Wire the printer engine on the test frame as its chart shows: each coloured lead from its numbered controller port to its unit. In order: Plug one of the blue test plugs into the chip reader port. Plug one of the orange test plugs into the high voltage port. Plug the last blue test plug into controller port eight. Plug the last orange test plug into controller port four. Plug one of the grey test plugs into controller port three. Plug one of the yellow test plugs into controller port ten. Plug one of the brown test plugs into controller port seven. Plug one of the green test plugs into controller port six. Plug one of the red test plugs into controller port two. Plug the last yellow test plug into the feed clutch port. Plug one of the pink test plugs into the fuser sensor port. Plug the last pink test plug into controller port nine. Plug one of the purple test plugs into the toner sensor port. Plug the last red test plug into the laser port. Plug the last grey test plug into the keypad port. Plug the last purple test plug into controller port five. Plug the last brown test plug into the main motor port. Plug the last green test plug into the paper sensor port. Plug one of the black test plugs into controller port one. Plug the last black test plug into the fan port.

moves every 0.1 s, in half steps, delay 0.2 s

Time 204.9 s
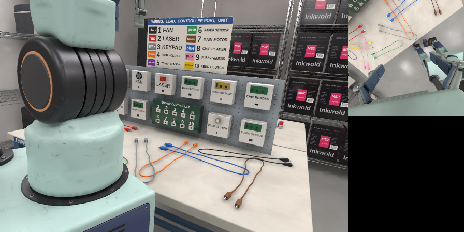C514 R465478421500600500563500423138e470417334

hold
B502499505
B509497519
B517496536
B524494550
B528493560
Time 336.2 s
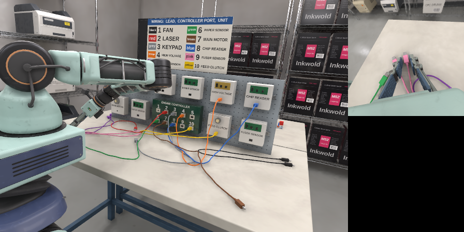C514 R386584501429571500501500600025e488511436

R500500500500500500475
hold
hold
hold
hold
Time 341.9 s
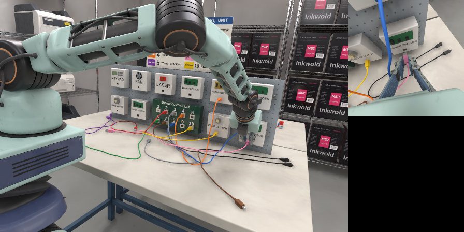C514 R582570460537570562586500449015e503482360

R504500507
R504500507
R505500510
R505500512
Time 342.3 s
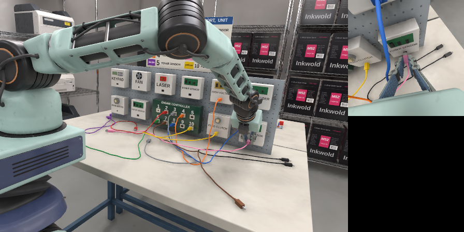C514 R583571462537570562586500449015e503483362

R508500515
R512500522
R515502527
R516500532503502497500
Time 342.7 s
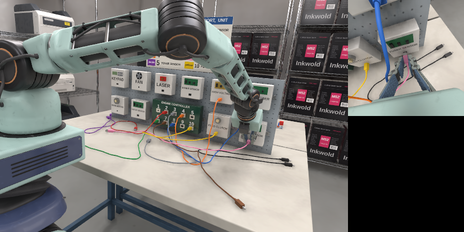C514 R583571462535571561586500450015e504484363

R517500534
hold
hold
R512500522
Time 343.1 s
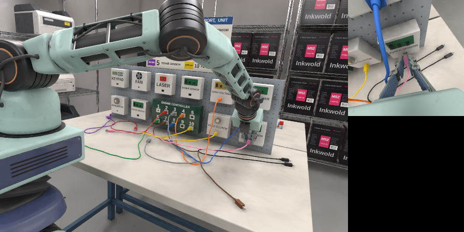C514 R584571463535572560586500450015e504484365

R509500519
R508500515
R506498514
R506498514
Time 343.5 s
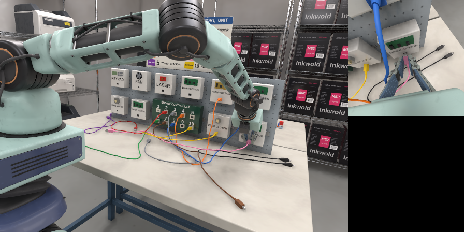C514 R584571463536571561586500449015e504483364

hold
hold
R501498504
R493500496
R484500489499502498500
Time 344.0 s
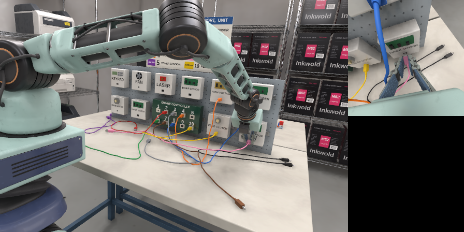C514 R584571463536570561586500449015e504483364

R482500484496502501500
R486500490496502501500
hold
R496502499
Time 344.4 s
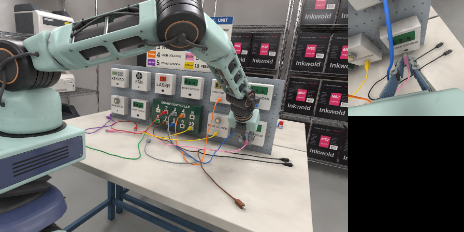C514 R580571461538571559585498448015e502478364

R498500499
hold
hold
hold
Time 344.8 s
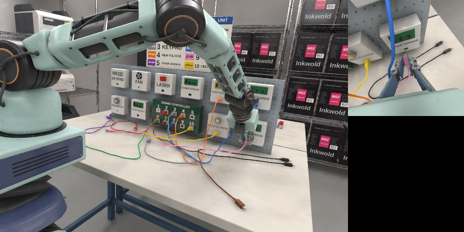C514 R580571461538571559585498448015e502477364

R510498501500498500500
R520496502
R518498503
R510498509
R505500510500500500500
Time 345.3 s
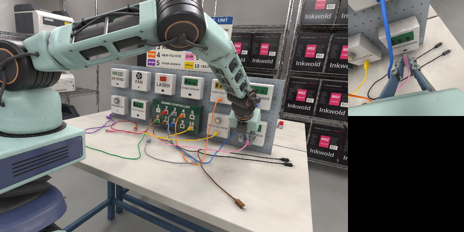C514 R583570461537571559586498448015e503480363

R505502510
R505500510
R505498510
R505500510e504514501
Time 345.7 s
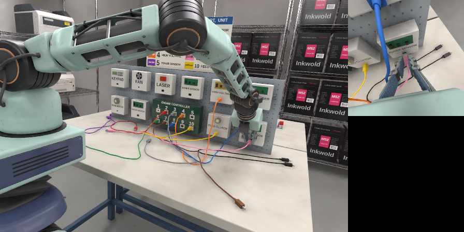C514 R584571463537571559586499449015e504481365

R507500510e504514501
R510500515e504510509
R513500520e504508516
R511498518
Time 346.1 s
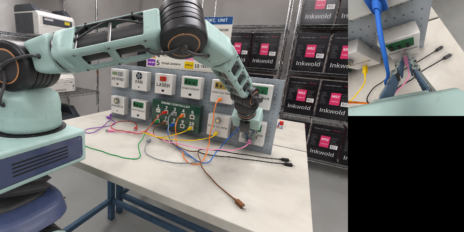C514 R585570465537572559586498449015e504483367

R513498520
hold
hold
R504500507
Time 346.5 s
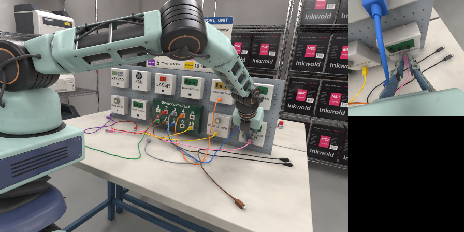C514 R586570466536573558586499449015e505484368

R503500503
R500498500
R501498498
hold
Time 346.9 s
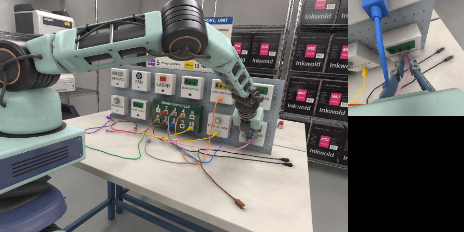C514 R586571466537572559586498449015e504483367

hold
R500498500502500501514
hold
hold
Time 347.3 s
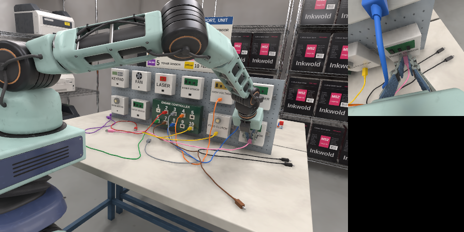C514 R586570466537572559586499449016e504484367

R499502498
R495498490
R488490478
R474478459
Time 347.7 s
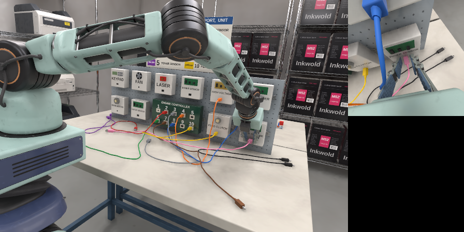C514 R585570465537571560586499449029e504483366

R460468436
R451462417498492499500
R446462407498482499500
R433468414499472502500
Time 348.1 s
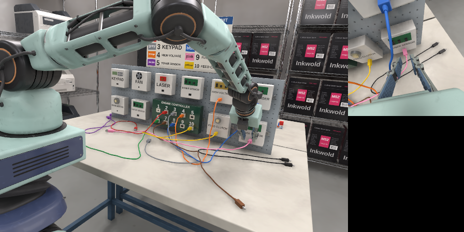C514 R577564452536571560587498450029e498474353

R414476438499462504500
R397484476499456502500
R389492522498452501500e490538462
R389500553498452501500
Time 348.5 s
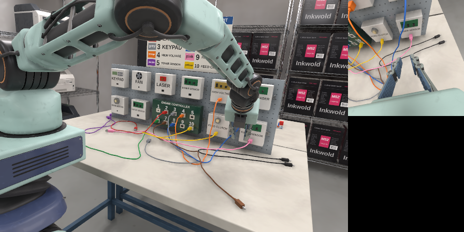C514 R559558438520572566596498473029e489479331

R392504564498454501500
R391502566498454501500
R392502564498454501500
R392504564498454501500e530524540
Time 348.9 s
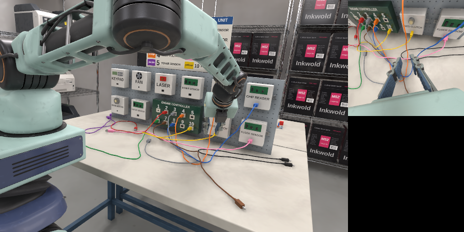C514 R535558451497574567600498507029e492483333

R396504564498454501500
R394502563498454501500
R394502563498456501500
R392504564498456499500e531518572
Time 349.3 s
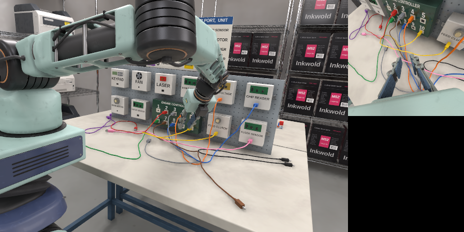C514 R512559465474575560591499541029e499486344

R394504563498454499500
R397502562498454499500
R394502563498456499500
R395504561498456499500
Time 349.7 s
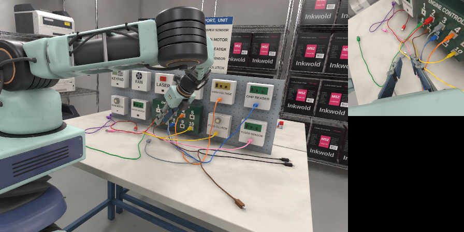C514 R488560479455576546572499570029e505489362

R397504562499456498500e509518611
R396504564501456498500e501520617
R394504563501456498500e491518624
R395506561499458498500e480516625
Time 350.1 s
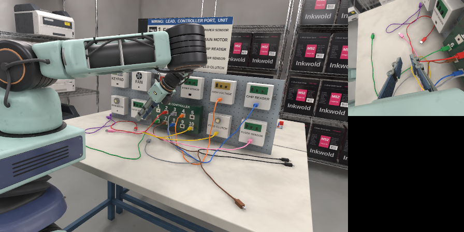C514 R465561493443578528544500590029e507492387

R397512562499458498500e469520627
R407526556501464498500
R424544547501476498500
R447548532502488501500
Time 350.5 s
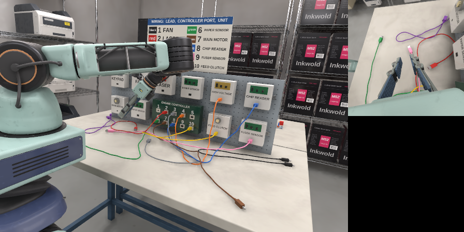C514 R443564506439579508514500599029e500497415

R464542523502494501500
R480528513
R490514505
R497508503
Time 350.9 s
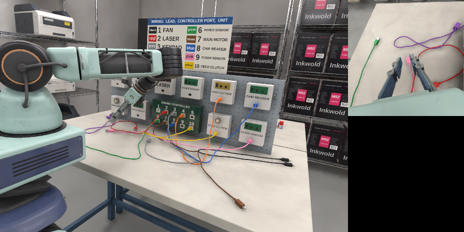C514 R434573512438579504507500600029e496502425

hold
R500500500
hold
hold
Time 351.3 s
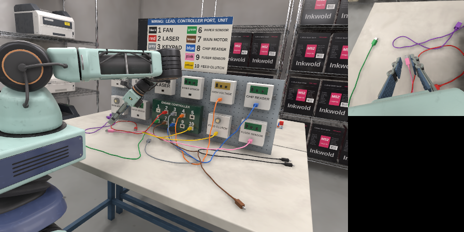C514 R433574512438579504507500600029e495502425

hold
R500510500
R500522500
R500536500500498500500
R500542500e498530506
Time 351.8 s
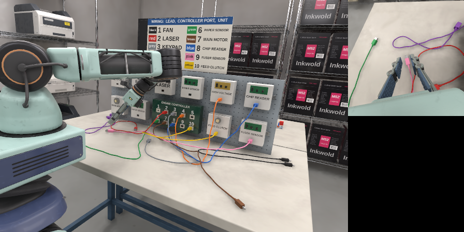C514 R433575512439579505507500600029e495503425

R500536500
R500522500
R500510500
R500504500
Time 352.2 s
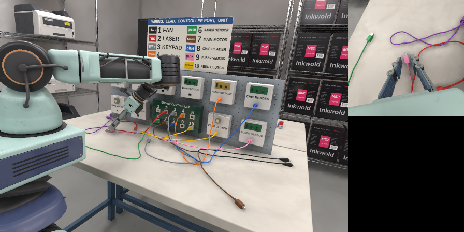C514 R433583512438579504506500600029e495508426

hold
hold
R500500500500500500471
hold
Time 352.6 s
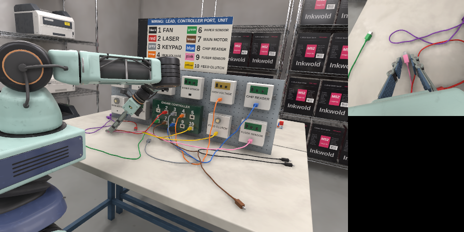C514 R433584512438579504506500600029e495508426

hold
hold
hold
hold
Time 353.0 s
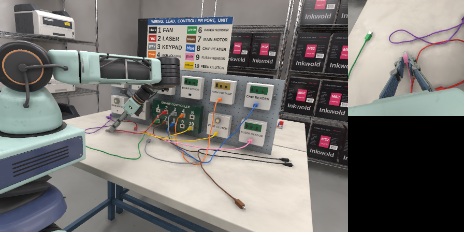C514 R433584512438579504506500600015e495508426

R500496500
R502482499
R505464497
R508438494500506500500
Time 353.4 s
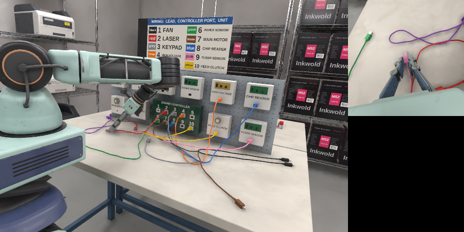C514 R433582512438579504506500600015e495507426

R511416491500516500500e516446465
R514406489500534500500e523434442
R515406490499548502500e524426424
R523412484499554502500e517416413
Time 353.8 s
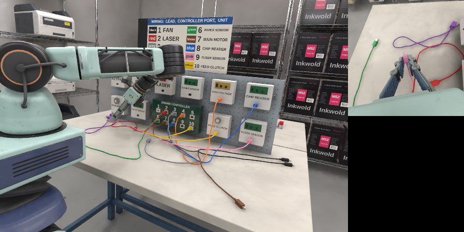C514 R436565510440579513521499598015e499495417

R534422475499558502500e508406400
R551446461499558502500e501412390
R567474449499558502500e493422388
R574500445499558502500
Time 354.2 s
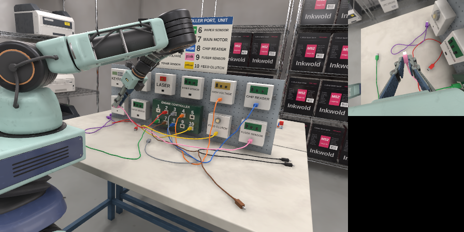C514 R443549505452579538561499580015e501475396

R574516446499558502500
R574526446499558502500
R574528446498556499500
R575528443498558499500
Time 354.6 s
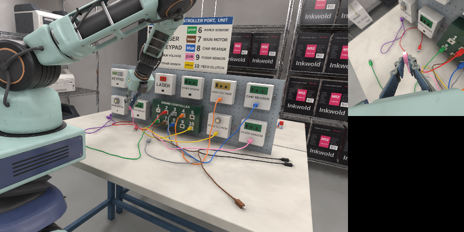C514 R460551493472578556589500545015e494458377

R572528446498558499500
R578532454498558499500
R580532469498558499500
R579530492499556498500e426462605
